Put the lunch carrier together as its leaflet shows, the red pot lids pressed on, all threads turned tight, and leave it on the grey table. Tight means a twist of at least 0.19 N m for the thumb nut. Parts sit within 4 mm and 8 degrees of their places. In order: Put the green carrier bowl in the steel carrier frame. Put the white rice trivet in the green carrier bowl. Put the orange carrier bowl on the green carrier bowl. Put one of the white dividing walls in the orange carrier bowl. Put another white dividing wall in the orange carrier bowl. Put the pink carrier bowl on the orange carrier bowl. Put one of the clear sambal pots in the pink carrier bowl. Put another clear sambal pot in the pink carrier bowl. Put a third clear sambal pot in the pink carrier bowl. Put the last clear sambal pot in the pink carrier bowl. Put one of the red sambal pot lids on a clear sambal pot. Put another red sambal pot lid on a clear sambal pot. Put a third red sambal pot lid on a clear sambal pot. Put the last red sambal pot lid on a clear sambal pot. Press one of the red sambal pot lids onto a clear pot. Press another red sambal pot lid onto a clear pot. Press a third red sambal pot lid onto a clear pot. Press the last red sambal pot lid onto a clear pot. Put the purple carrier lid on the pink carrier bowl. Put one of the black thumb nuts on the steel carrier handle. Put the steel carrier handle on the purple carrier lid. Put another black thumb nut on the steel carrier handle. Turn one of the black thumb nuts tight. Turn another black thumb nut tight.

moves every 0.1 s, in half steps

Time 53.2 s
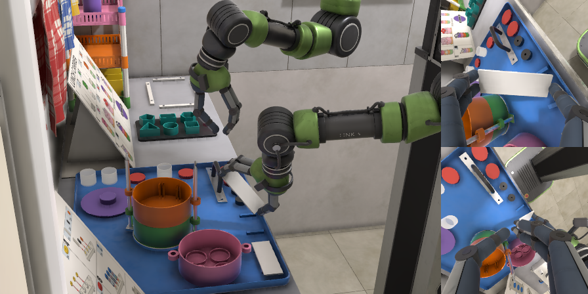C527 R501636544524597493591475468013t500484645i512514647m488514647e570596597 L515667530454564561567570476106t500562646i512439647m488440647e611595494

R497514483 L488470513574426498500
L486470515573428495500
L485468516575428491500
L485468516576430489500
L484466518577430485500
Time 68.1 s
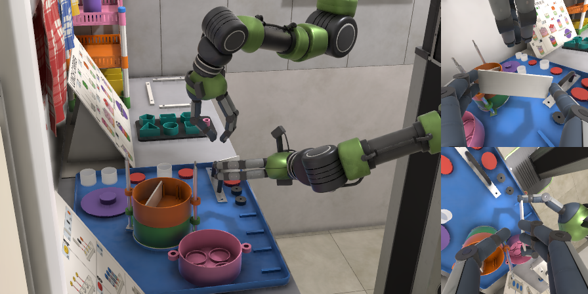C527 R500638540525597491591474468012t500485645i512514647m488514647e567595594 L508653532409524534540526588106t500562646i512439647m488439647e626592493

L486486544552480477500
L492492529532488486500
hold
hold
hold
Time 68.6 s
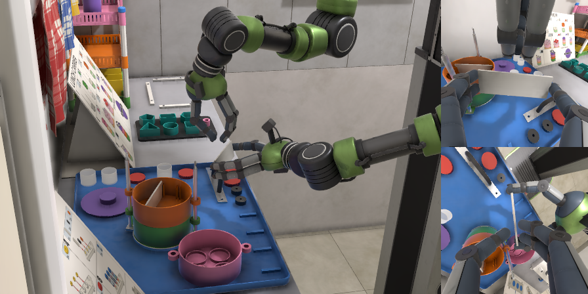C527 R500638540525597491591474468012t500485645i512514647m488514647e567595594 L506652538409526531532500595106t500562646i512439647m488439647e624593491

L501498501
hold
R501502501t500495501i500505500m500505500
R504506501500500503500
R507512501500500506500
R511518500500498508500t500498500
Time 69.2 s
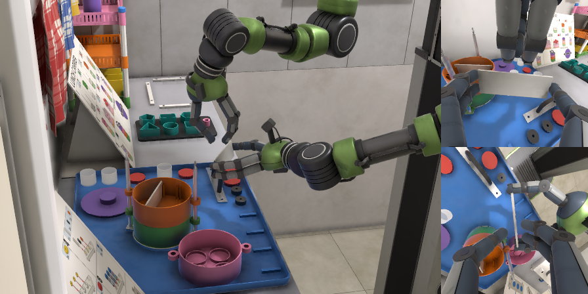C527 R500639540523597492591475468021t500481646i512518647m488518647e567595594 L506651538409526531533500595106t500562646i512439647m488439647e624593491

R513526498
R513532498500498506500
R513536498
R510534498
R507526498
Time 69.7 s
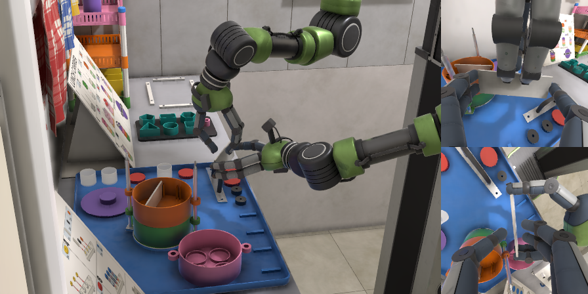C527 R502645539521598492592478469022t500480646i512519647m488519647e570596596 L506651538409526532533500595106t500562646i512439647m488439647e624593491

R506516500
hold
hold
hold
Rt500505500i500496500m500496500
Ri500495500m500495500
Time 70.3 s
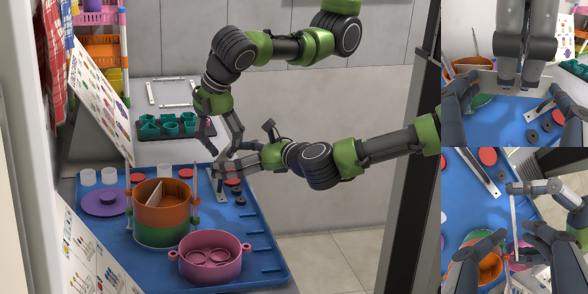C527 R503647539520598492592478469020t500481646i512518647m488518647e570596597 L506651538409526532533500595106t500562646i512439647m488439647e624593491

Rt500505500i500495500m500495500
Rt500505500i500495500m500495500
Rt500505500i500495500m500495500
Rt500505500i500495500m500495500
Rt500506500i500494500m500494500
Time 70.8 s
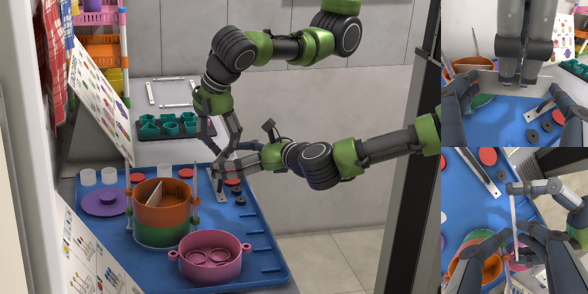C527 R503647539520598492592478469005t500489646i512510647m488511647e570596597 L506651538409526532533500595106t500562646i512439647m488439647e624593491

Rt500506500i500494500m500494500
Rt500502499i500498499m500499499
Rt500506496i500495497m500495497
Rt500510494i500492495m500492495
Rt500513493i500490495m500490495
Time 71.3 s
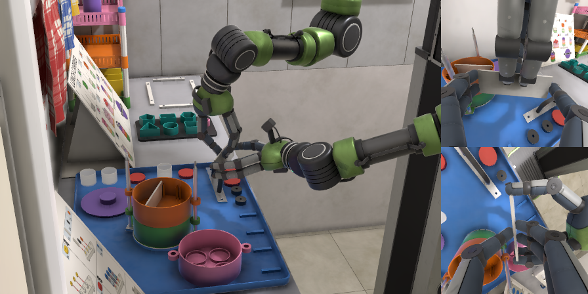C527 R503647539520598492592478469000t500492645i512508647m488508646e570596597 L506651538409526532533500595106t500562646i512439647m488439647e624593491

Rt500512494
hold
Rt500511495
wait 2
Lt500496501i500504501m500503501
R501496501 Lt500499500i500500501m500500501
Lt500502500i500498500m500499500
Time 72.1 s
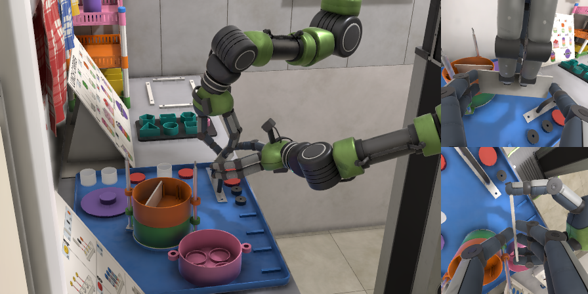C527 R503647539520598492592478469000t500492645i512508646m488508646e570596597 L506651538409526532533500594107t500563646i512439647m488438647e624593491

R501492501 L501500499497500503500t500503500i500497500m500498500
R501476501 L501498490485504510500t500504500i500496500m500496500
R501458499 L498498479468508522500t500508500i500492500m500492500
R493432493500500503500 L496496466449514534500t500515496i500485496m500484496
R484414485502498504500 L494498453434518545500t500516494i500484494m500484494
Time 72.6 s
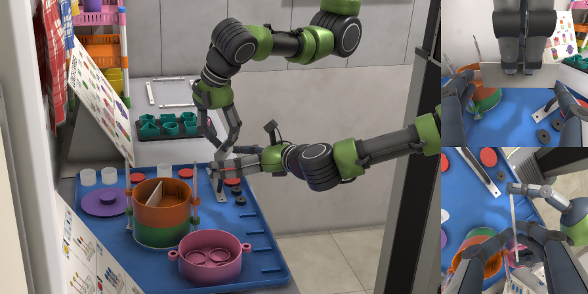C527 R502642539520598492592478469000t500492645i512508646m488508646e570595596 L505651535408521532535516592126t500573645i512429647m488428647e624593492

R462410467502494507500 L493498446424522549500
R442422451503492508500 L492500441417524551500
R417454433505490510500 L491500439412528549500
R404490421506490511500 L490500438410530547500
R400534420505490513500 L490500438408534543500
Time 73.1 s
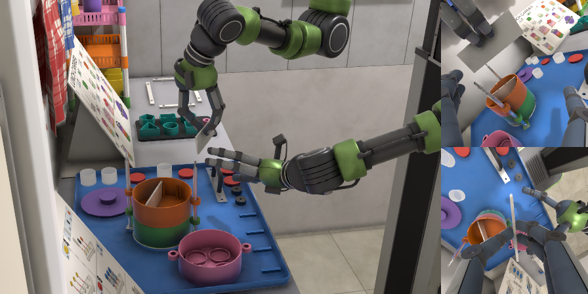C527 R492629531516599494595483472000t500492645i512508646m488508646e559592585 L504651525408510538534567566126t500584640i512418642m488417642e625593497

R408568425505490513500 L490500438408536540500
R429590441503490511500 L491500439408540534500
R449598458502492510500 L491502439408542531500
R471588475500494508500 L490502441409546527500
R487570488 L490504441407548523500
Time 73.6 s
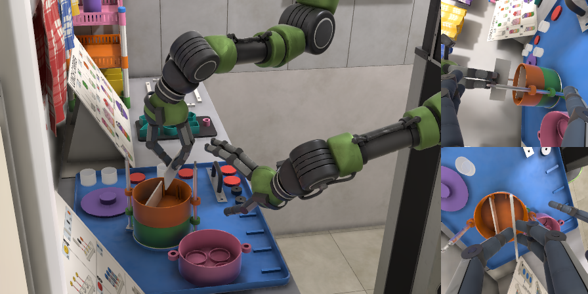C527 R476645517509600499597491478000t500492645i512508646m488508646e549587575 L501651512419518556520598497126t500584640i512417641m488417641e622593500

R496544496 L490504444409552518500
L490506447410554514500
L488508448411556510500
R503502503 L490510449411558504500
L489512451411560501500
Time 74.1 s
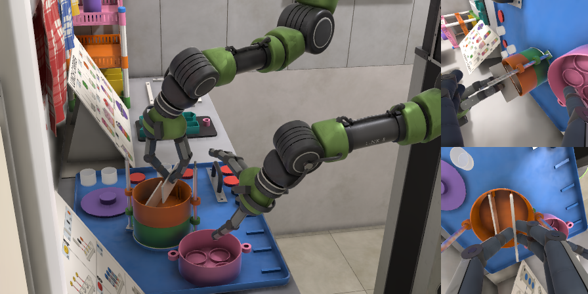C527 R475650517508600498597492479000t500492645i512508646m488508646e549587575 L500654502439548563497578438126t500584640i512417641m488417641e616594500

L489514454412562497500
L489520459415562491500
L489524462416564487500
L491528469419564481500
L491532475420566477500
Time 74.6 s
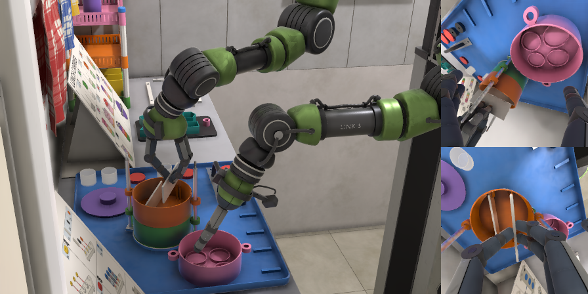C527 R475650517507600498597492479000t500492645i512508646m488508646e549587575 L498659493467583545466534412126t500584640i512417641m488417641e607596496

L492534482423566474500
L493534488427562473500
L496532493437556474500
L497526497448546476500
L497516500466532484500
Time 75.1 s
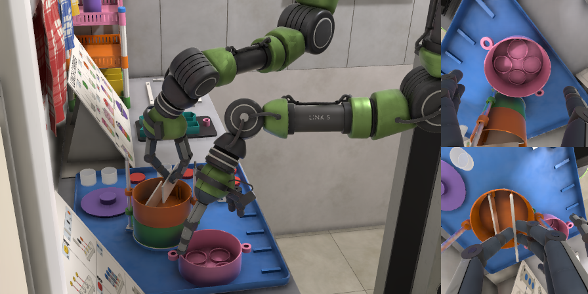C527 R475650517507600498597492479000t500492645i512508646m488508646e549587575 L497666489496600508434503425126t500584640i512417641m488417641e597596495

L500508500
hold
hold
hold
R501502501501500501500 L501512501
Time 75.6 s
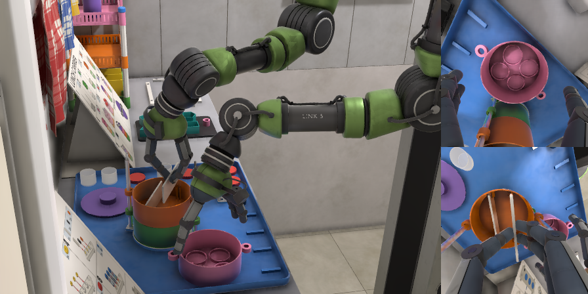C527 R475650517507600498597492479000t500492645i512508646m488508646e549587575 L497667489500600500429500430126t500584640i512417641m488417641e595596495

R501508501 L500526503
R503514500500500503500 L500542503
R503518500 L500552503
R501520501 L501552501
R501520501 L501544501
